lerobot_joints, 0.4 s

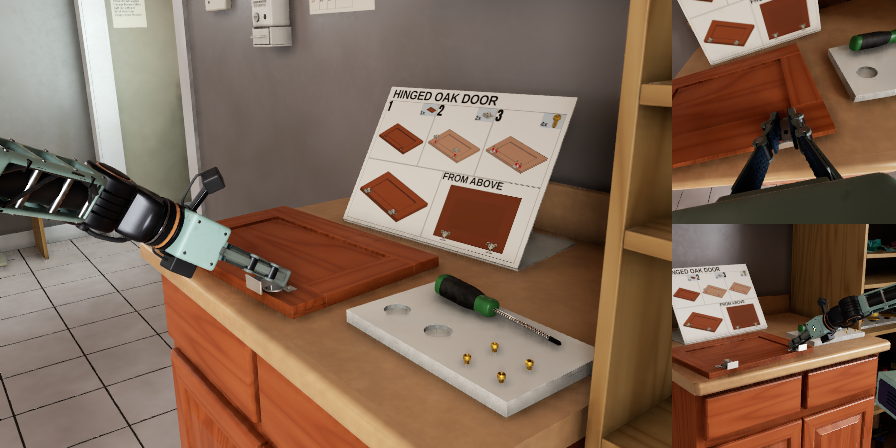R joints 44 81 71 113 30 -38 80, 676 165 44, 74 36 -56, 45 -89 1, 15. Torso joints 407. Base. Camera 583 -700 378, 21 93 -29, 97 -22 -3
{"j1.pos": 43.9, "j2.pos": 80.8, "j3.pos": 70.6, "j4.pos": 112.8, "j5.pos": 30.1, "j6.pos": -38.1, "j7.pos": 80.4, "grip.pos": 11, "t1.pos": 407.1, "forward.pos": 0.0, "left.pos": 0.0, "turn_left.pos": 0.0}

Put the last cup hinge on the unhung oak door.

{"j1.pos": 43.8, "j2.pos": 80.7, "j3.pos": 70.5, "j4.pos": 112.6, "j5.pos": 30.3, "j6.pos": -37.9, "j7.pos": 80.3, "grip.pos": 19, "t1.pos": 407.1, "forward.pos": 0.1, "left.pos": 0.0, "turn_left.pos": 0.0}
